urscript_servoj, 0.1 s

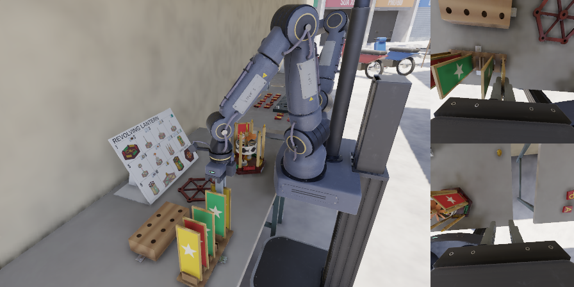R joints 14 -4 2 106 -21 75 -7, 340 -350 1148, 0 -1 -100, 0 -100 1, 28. L joints -23 11 -68 124 -7 38 -39, 273 413 987, 0 0 -100, 0 -100 0, 4. Torso joints 584. Base. Camera 8 988 1460, 40 -81 -43, -90 -43 -2
servoj([0.2376, -0.0619, 0.0315, 1.8419, -0.3583, 1.3009, -0.1215]) # right
rq_move(191) # right
servoj([-0.4035, 0.1954, -1.1902, 2.1580, -0.1138, 0.6655, -0.6815]) # left
rq_move(245) # left
set_torso([0.584])
set_base([0.000, 0.000, 0.0000])

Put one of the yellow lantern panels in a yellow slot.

servoj([0.2376, -0.0632, 0.0314, 1.8430, -0.3583, 1.3007, -0.1216]) # right
servoj([-0.4972, 0.1426, -1.2489, 2.1500, -0.1909, 0.7122, -0.6078]) # left
rq_move(255) # left
set_base([0.000, 0.000, 0.0003])
